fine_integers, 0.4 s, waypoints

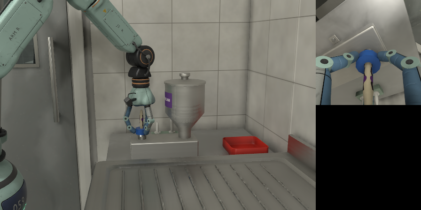R 396 260 94, 0 0 -100, -59 81 0, 37, tips 0 -27 146, 23 13 146, -23 14 145. Base. Camera 459 -824 412, 0 98 -21, 100 0 -1
39638,25992,9368,9702,-29851,-43,3700,0,-2694,14560,2259,1296,14566,-2271,1368,14527,0,0,0

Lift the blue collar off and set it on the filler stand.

39782,26034,9528,19385,-24740,-37,2258,0,-1102,13956,350,215,13495,-341,288,13537,-1,-6,1
